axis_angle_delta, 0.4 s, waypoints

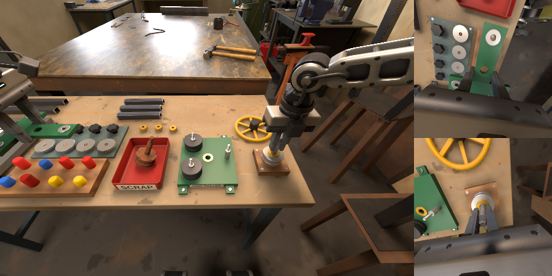R 429 -198 885, 0 0 -100, 1 -100 0, 15. L 391 392 981, 0 0 -100, -100 -1 0, 38. Base. Head 0 46. Camera 121 0 1232, 70 0 -72, 0 -100 0

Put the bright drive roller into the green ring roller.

right position: 0.0 -0.1 1.3; rotation: 0.45 -0.89 -0.10 0.1; gripper: 0.0
left position: 0.0 0.0 0.2; rotation: 0.88 -0.08 0.47 0.1; gripper: 2.8
base: 0.0 0.0 0.0
head: 0.1 -0.2
